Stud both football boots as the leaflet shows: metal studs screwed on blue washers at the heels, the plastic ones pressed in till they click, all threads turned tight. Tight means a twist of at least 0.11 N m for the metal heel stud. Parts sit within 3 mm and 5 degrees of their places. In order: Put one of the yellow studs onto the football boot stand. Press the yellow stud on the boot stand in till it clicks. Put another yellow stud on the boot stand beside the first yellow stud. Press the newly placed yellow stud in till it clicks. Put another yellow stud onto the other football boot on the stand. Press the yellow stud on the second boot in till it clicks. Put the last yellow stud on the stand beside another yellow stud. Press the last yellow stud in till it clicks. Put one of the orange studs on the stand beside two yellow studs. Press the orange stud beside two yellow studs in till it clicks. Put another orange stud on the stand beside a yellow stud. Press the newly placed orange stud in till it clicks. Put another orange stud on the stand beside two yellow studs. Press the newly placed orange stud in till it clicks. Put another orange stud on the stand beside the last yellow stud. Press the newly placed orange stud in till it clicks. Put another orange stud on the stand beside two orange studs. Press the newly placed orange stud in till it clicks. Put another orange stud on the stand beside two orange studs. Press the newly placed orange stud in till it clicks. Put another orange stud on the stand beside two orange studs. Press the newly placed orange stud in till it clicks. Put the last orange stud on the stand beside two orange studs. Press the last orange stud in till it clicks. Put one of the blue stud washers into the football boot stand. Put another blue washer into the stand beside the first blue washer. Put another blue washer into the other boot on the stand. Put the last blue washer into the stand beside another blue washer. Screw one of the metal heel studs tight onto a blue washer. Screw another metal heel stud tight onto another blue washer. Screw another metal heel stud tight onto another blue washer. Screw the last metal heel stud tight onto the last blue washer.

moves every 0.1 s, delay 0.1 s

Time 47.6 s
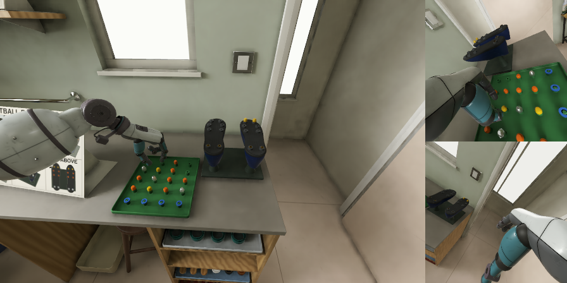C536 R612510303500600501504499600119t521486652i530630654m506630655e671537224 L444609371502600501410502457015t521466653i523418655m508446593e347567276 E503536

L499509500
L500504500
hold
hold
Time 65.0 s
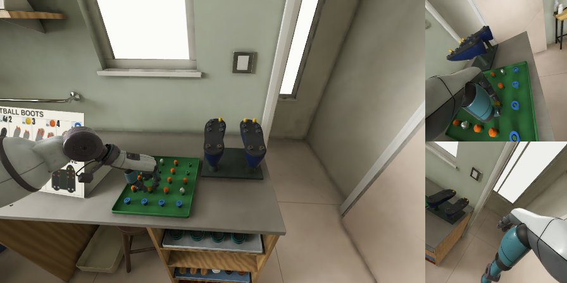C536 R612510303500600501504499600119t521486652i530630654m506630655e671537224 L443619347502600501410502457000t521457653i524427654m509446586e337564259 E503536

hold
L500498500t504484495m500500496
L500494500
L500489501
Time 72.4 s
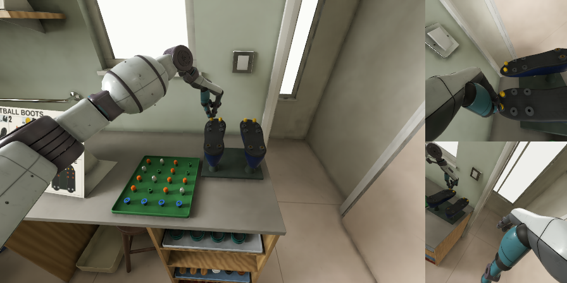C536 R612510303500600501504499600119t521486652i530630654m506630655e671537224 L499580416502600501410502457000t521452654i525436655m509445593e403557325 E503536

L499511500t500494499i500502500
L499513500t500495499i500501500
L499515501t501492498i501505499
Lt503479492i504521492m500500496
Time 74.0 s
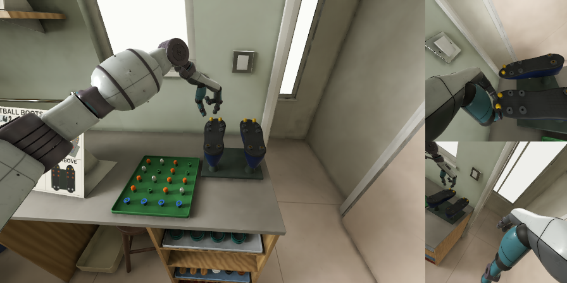C536 R612510303500600501504499600119t521486652i530630654m506630655e671537224 L496574409501600501410502457015t522467653i523417655m509445593e398555323 E503536

L478500450
L478500449e458505474
L478500448e458501472
L478500448
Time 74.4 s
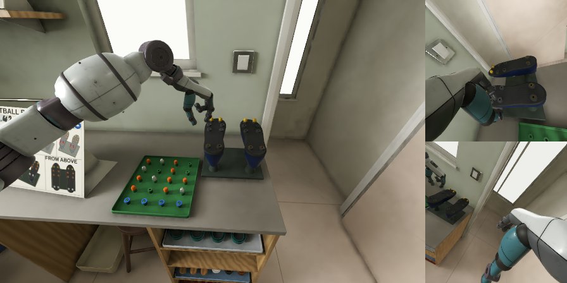C536 R612510303500600501504499600119t521486652i530630654m506630655e671537224 L488574391501600502410502457016t521467653i523417655m509445593e381558313 E503536

L478501448
L478502449
L479508453
L482519459e470504469
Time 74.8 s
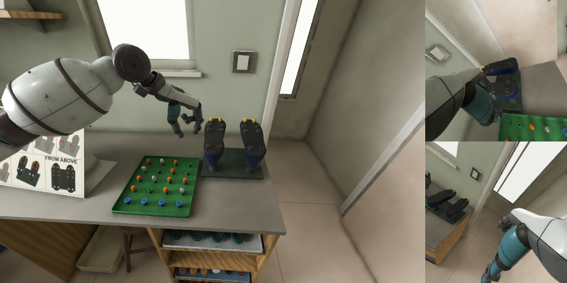C536 R612510303500600501504499600119t521486652i530630654m506630655e671537224 L478574367502600502410502457016t521467653i523417655m509445593e365559301 E503536

L488534473e478509474
L494546486e487516481
L499554495e494520487
L500553499e496519489
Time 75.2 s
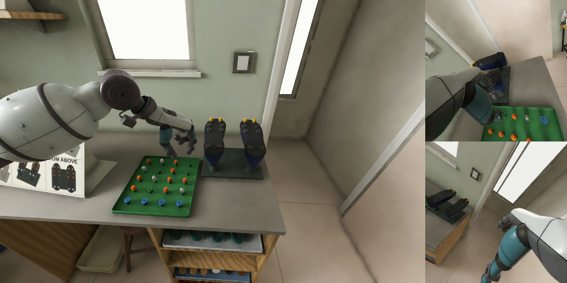C536 R612510303500600501504499600119t521486652i530630654m506630655e671537224 L474589357502600501410502457016t521467653i523417655m509445593e356562290 E503536

L500544500
L499535499
L500525499
L500519500
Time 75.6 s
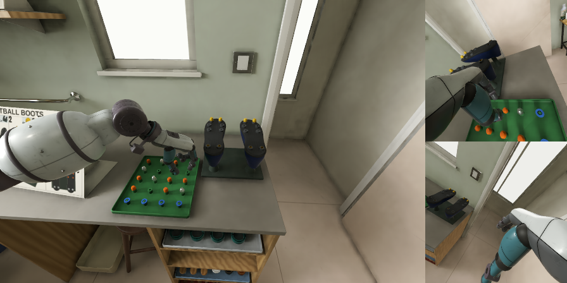C536 R612510303500600501504499600119t521486652i530630654m506630655e671537224 L474605357502600501410502457016t521467653i523417655m509445593e355570286 E503536

L500513501
L500510500
hold
hold
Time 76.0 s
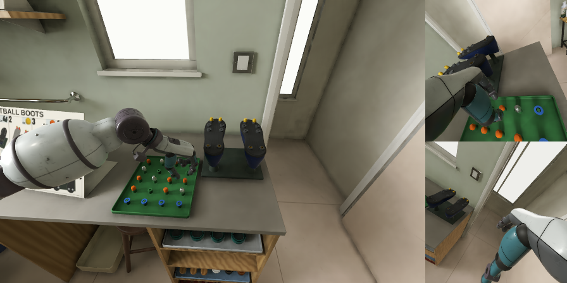C536 R612510303500600501504499600119t521486652i530630654m506630655e671537224 L474612357502600501410502457016t521467653i523417655m509445593e355572285 E503536

hold
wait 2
L500507501t500498500i500501500
L499514502t501492499i501507499m500501498
L499516501t500498500i500502500m500501500
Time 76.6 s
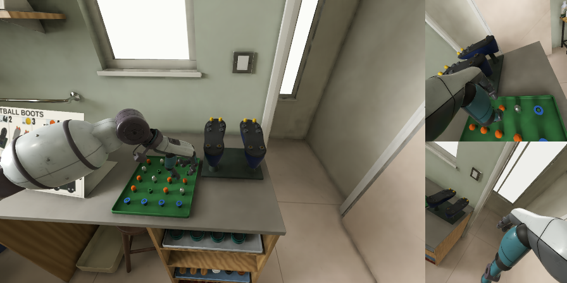C536 R612510303500600501504499600119t521486652i530630654m506630655e671537224 L474613357502600501410502457015t521467653i523417655m509445593e355573285 E503536

L499514500t500495499i500505499m500500499
L500510500t499502500i499498500m500500501
L501506500i500499500
L501503500
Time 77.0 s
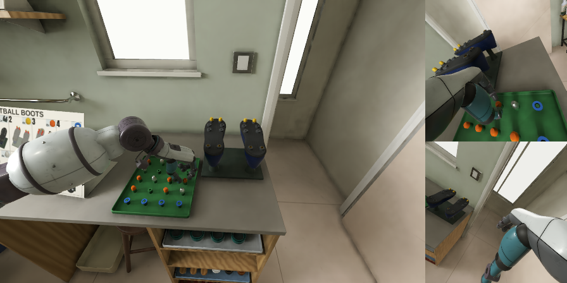C536 R612510303500600501504499600119t521486652i530630654m506630655e671537224 L474619357502600501410502457008t522462652i523422654m509446592e355575284 E503536

hold
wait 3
Lt500498500i500502500
Lt500496500i500503500
Li500504500
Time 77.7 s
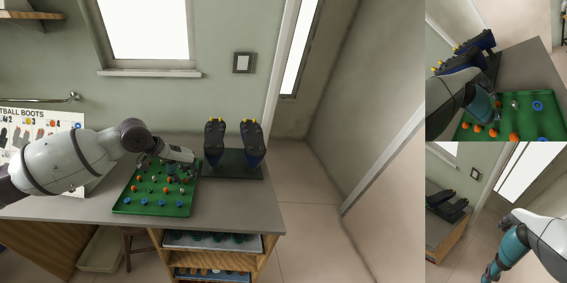C536 R612510303500600501504499600119t521486652i530630654m506630655e671537224 L474619357502600501410502457011t521464653i523421654m509446593e355575284 E503536

Lt500497500i500504500
Lt500497500i500504500
Li500504500
Lt500501500i500499500
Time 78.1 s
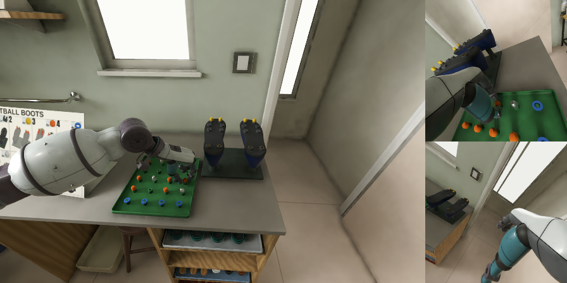C536 R612510303500600501504499600119t521486652i530630654m506630655e671537224 L474619357502600501410502457005t521460653i524425655m509446593e355575284 E503536

Lt501495498i501505498m500500498
Lt501489497i502511496m500501496
Lt501485496i502515495
Lm500500496
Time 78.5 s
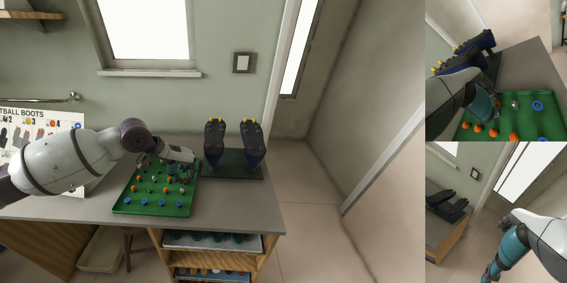C536 R612510303500600501504499600119t521486652i530630654m506630655e671537224 L474619357502600501410502457002t522459652i524427654m509446591e355575284 E503536

Lm500500496
Lm500500496
Lm500500496
Lt502486496m500500496
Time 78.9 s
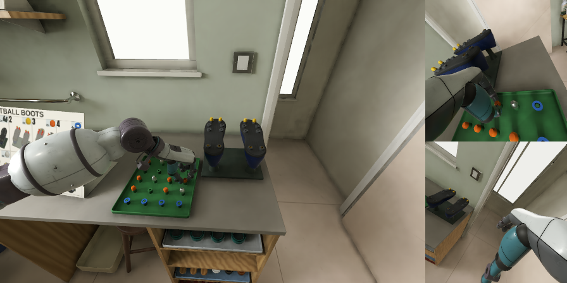C536 R612510303500600501504499600119t521486652i530630654m506630655e671537224 L474619357502600501410502457000t521458652i524427654m509446585e355575284 E503536

hold
L500498500m500500496
L500494500
L500488500
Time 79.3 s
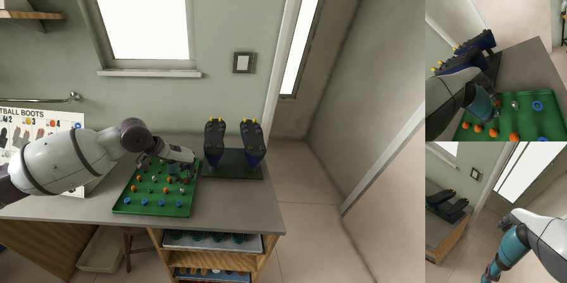C536 R612510303500600501504499600119t521486652i530630654m506630655e671537224 L474619357502600501410502457000t521458652i524427654m509446581e355575284 E503536

L500483500t502487496m500498499e498491503
Re500499499 L500475500e498487504
L500464500
L500453500
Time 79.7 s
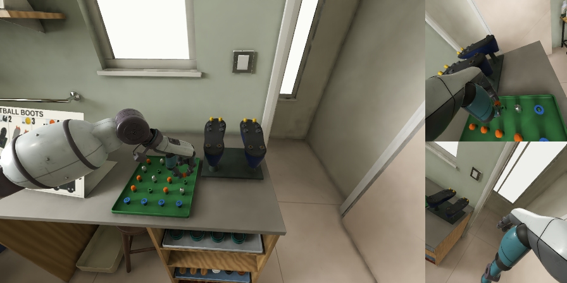C536 R612510303500600501504499600119t521486652i530630654m506630655e671537224 L474612357502600501410502457002t521458652i524427654m509445579e355572285 E503536

L500447500
L501443501
L503443502e505477514
L511451507e512479520
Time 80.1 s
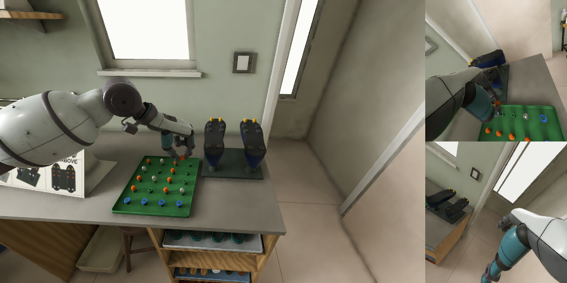C536 R612510303500600501504499600119t521486652i530630654m506630655e671537224 L474588357502600501410502457002t521458652i524427654m509444579e356565289 E503536

L523462514
L536478521
L544490527
L548499530
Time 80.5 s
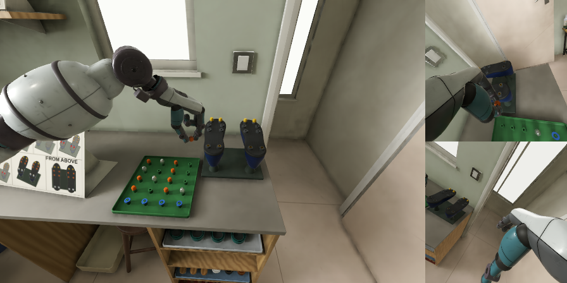C536 R612510303500600501504499600119t521486652i530630654m506630655e671537224 L485574364502600500410502457002t521458652i524427654m509444579e365559300 E503536

L549500531e544498534
L549500530e544496531
L549499530e546496529
L550501530e547497526
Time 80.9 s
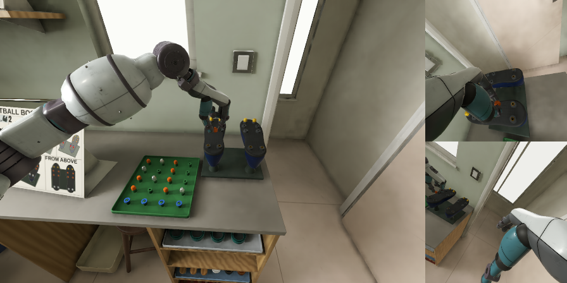C536 R612510303500600501504499600119t521486652i530630654m506630655e671537224 L502574375501600500410501457002t521458652i524427654m509444579e384558315 E503536

L550501530
L549501530
L549500530
L548501530
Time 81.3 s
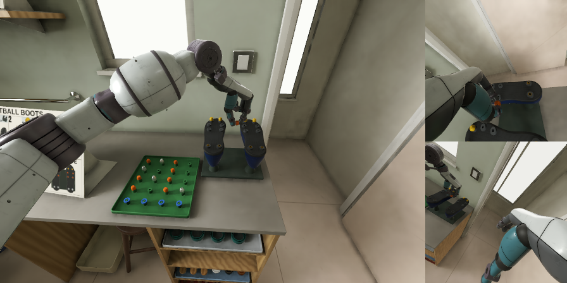C536 R612510303500600501504499600119t521486652i530630654m506630655e671537224 L525574389501600499410501457002t521458652i524427654m509444579e405556325 E503536

L548502529e551492514
L542506526e544493510
L533510521
L520516514
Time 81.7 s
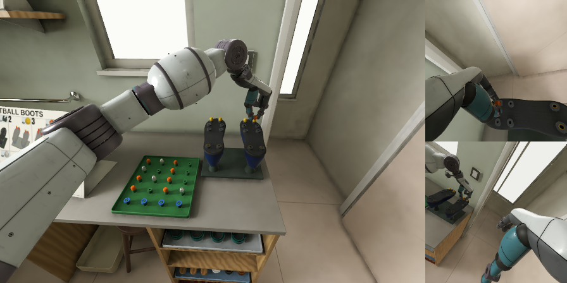C536 R612510303500600501504499600119t521486652i530630654m506630655e671537224 L544575400501600499410501457002t521458652i524427654m509444579e426553332 E503536

L509518507
L501516503
L499512501
L499507500
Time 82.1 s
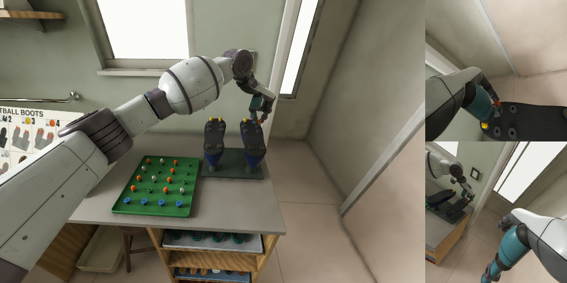C536 R612510303500600501504499600119t521486652i530630654m506630655e671537224 L548581403501600500410501457002t521458652i524427654m509444579e432555332 E503536

hold
hold
Lt503486496
hold
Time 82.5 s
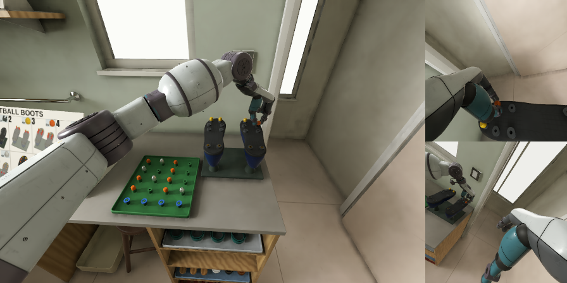C536 R612510303500600501504499600119t521486652i530630654m506630655e671537224 L548582403502600501410502457002t521458652i524427654m509444579e432556332 E503536

hold
L500501502
L500503503
L500504502
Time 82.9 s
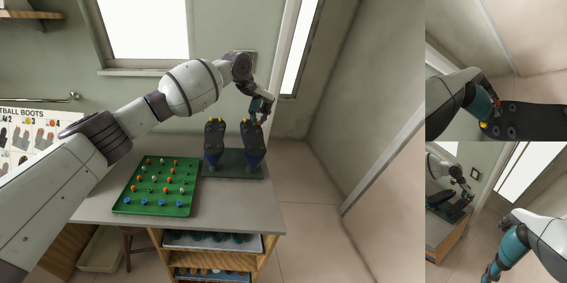C536 R612510303500600501504499600119t521486652i530630654m506630655e671537224 L548582403502600501410502457002t522458653i524427654m509444579e432556332 E503536

L500504500
L499503500
L499504500
hold
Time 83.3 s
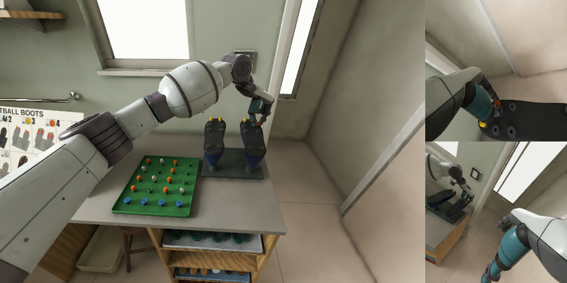C536 R612510303500600501504499600119t521486652i530630654m506630655e671537224 L547584404502600501410502457002t522458653i524427654m509444579e432557332 E503536

hold
hold
Lt501493498i501507498
Lt501500500i500501500
Lt500501500i500499500
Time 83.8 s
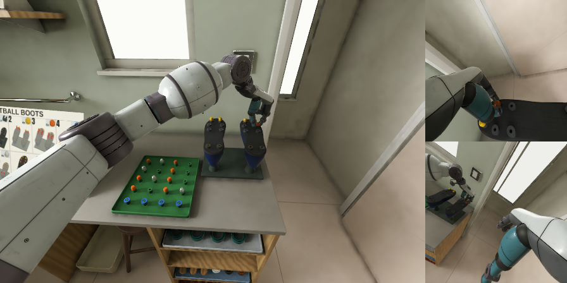C536 R612510303500600501504499600119t521486652i530630654m506630655e671537224 L547584404502600501410502457002t522458653i524427654m509444579e432558332 E503536

hold
Lt500501500i500499500
Lt500501500
Lt500504500i500497500
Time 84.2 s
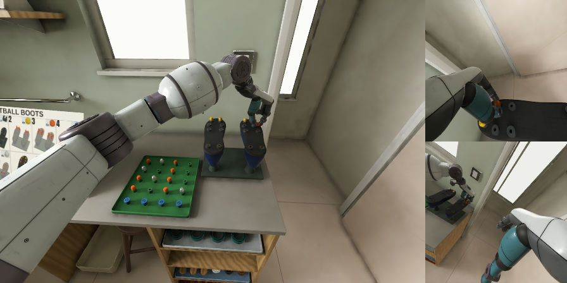C536 R612510303500600501504499600119t521486652i530630654m506630655e671537224 L547584404502600501410502457004t522459653i524425655m509444579e432558332 E503536

hold
Lt500504500
Lt500503500
hold
hold
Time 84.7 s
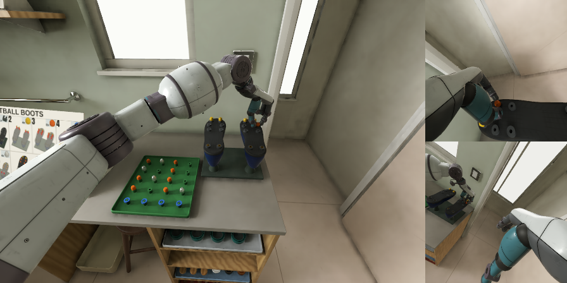C536 R612510303500600501504499600119t521486652i530630654m506630655e671537224 L547584404502600501410502457010t522463652i524422655m509444579e432558332 E503536

L500497500
L500493500
L501489500m500501503
L501489500t500500501i499499500m500500507
L501491500i499498500m500500507
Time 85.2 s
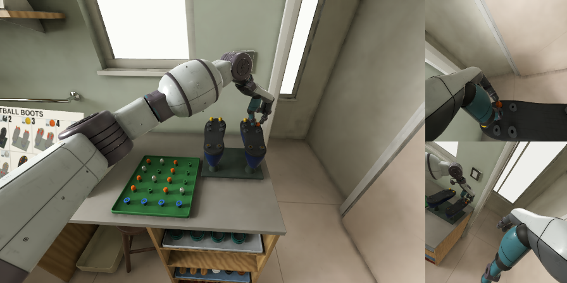C536 R612510303500600501504499600119t521486652i530630654m506630655e671537224 L547582404502600501410502457010t522464652i524422655m509445580e432556332 E503536

Lm500503506
L501499500m500502505
Lm500501504
hold
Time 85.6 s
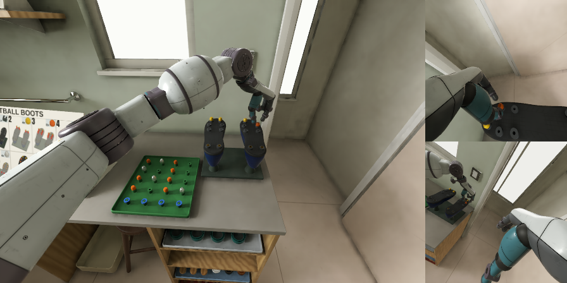C536 R612510303500600501504499600119t521486652i530630654m506630655e671537224 L548580404502600501410502457010t522464653i523420655m509447588e433555332 E503536

Lt499496500i500503500m499499503
Lt500495500i501504500
Lt500495500i501504500
Lt500495500i500504500
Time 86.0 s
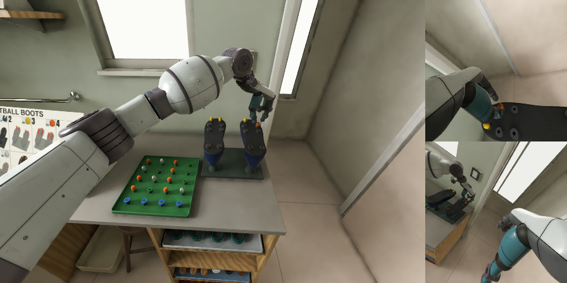C536 R612510303500600501504499600119t521486652i530630654m506630655e671537224 L548580404502600501410502457006t521461653i523422655m508446592e433555332 E503536

Lt500495500i500504500
Lt500495500i500504500
Lt500495500i501504500
Lt500495500i501504500
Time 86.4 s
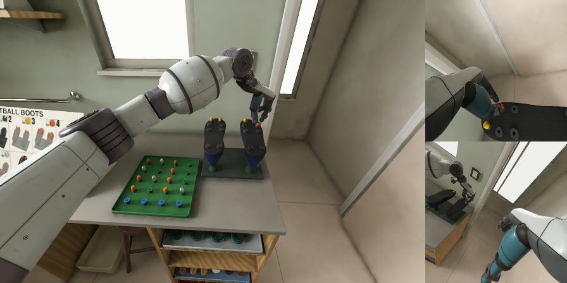C536 R612510303500600501504499600119t521486652i530630654m506630655e671537224 L548580404502600501410502457000t522455653i524427655m508446593e433555332 E503536

Lt500495500i501504500
Li500504500
L500501500i500504500
L499504500t500495499i500504499
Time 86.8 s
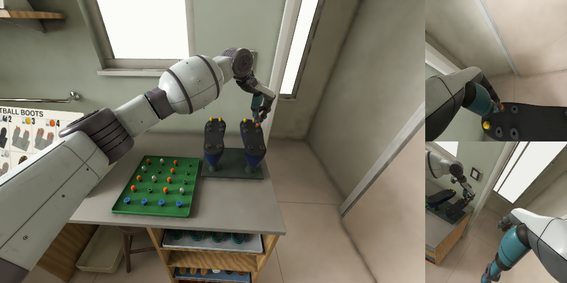C536 R612510303500600501504499600119t521486652i530630654m506630655e671537224 L548580404502600501410502457000t522450654i525431655m508446593e433555332 E503536

L499507500t500495498m500500497
L500510501t500493498i501506498
L500512501t500492498m500500497
L500514501m500500498e498504499
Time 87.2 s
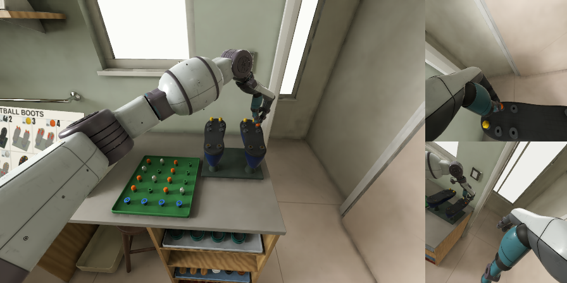C536 R612510303500600501504499600119t521486652i530630654m506630655e671537224 L548581404502600501410502457000t521448653i525432655m508446590e433556333 E503536

L500514501t501493498e497503499
hold
L501514502
hold
